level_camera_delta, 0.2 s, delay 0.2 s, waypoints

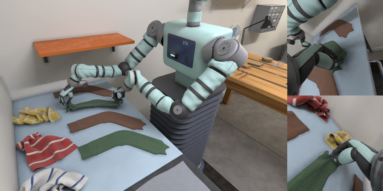R -404 573 792, 0 100 0, -82 0 -57, 0, tips 10 41 101, 18 44 104, 3 48 105. L -122 572 836, 0 100 0, 95 0 -32, 0, tips 16 -38 102, 19 -51 105, 3 -44 103. Base. Camera 1414, 2 53 85, 100 -3 0

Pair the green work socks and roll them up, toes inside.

R520477468500501500500t505520489i498485492m501491496 L502475506500494500501t500478487i498520491m501504498 B501501499
